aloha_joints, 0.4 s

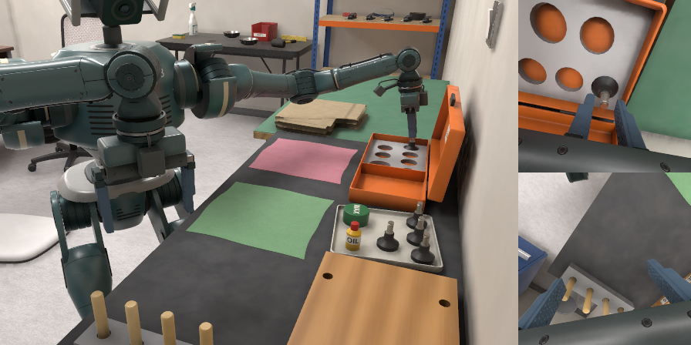R joints 109 24 -92 87 -73 96 -116, 474 -78 161, 0 0 -100, 0 100 0, 110. L joints 138 108 -107 65 65 -99 -5, 222 771 66, 15 13 -98, -64 77 0, 28. Torso joints 261. Base. Camera 1051 -230 494, -78 46 -42, 50 86 1
[2.409, 1.885, -1.863, 1.141, 1.135, -1.724, -0.090, 0.25, 1.900, 0.417, -1.607, 1.521, -1.274, 1.682, -2.027, 1.00, 0.261, 0.000, 0.000, 0.000]

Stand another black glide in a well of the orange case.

[2.440, 1.870, -1.908, 1.374, 1.183, -1.810, 0.150, 0.31, 1.900, 0.417, -1.607, 1.520, -1.274, 1.682, -2.027, 1.00, 0.261, 0.000, 0.000, 0.000]
